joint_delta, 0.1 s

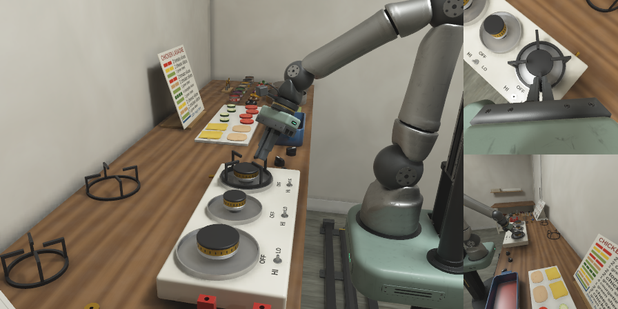R joints -11 -14 -20 138 30 41 -74, 383 23 124, 36 35 -87, 70 -71 0, 5. Torso joints 420. Base. Camera 277 986 518, 17 -91 -38, -98 -19 1

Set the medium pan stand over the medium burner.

R497504495506510492487495 B500500500
